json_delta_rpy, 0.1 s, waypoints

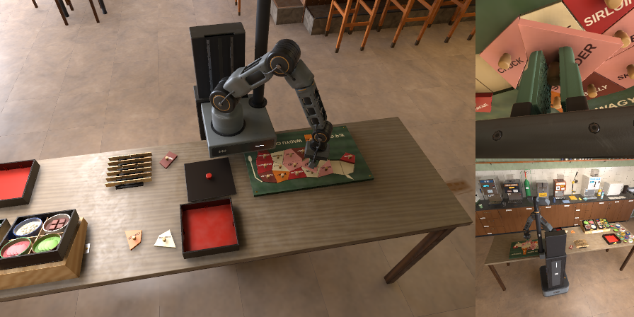R 290 337 78, 0 -1 -100, -38 -93 1, 12. Base. Camera 1076 -150 1148, -63 12 -77, 19 98 0

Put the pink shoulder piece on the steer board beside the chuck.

{"arm": {"position": {"x": -14.9, "y": 20.4, "z": -1.1}, "rotation": {"roll": 0.5, "pitch": 0.1, "yaw": -9.2}, "grip": 0.00}}
